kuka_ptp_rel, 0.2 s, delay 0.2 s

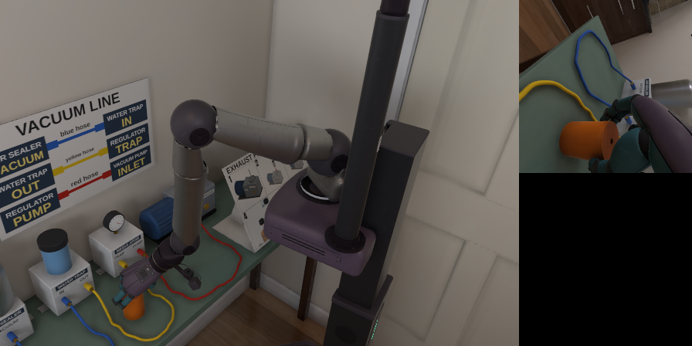R joints -52 70 -8 106 -3 -43 -33, 424 343 68, 49 -10 -87, 20 98 0, 51, tips 15 14 124, 24 80 125, 6 81 125, -10 40 63, -21 39 56. Torso joints 868. Base. Camera -244 902 1015, 40 -74 -54, -86 -51 6

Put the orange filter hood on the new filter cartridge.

PTP_REL {A1 0.86, A2 -5.27, A3 -0.68, A4 4.56, A5 -0.02, A6 0.90, A7 0.50}
GRIP(36.5)
SET_ring({ring_x 0.1, ring_y 0.0, ring_z -1.7})
SET_little({little_x -0.5, little_y -0.5, little_z -1.3})
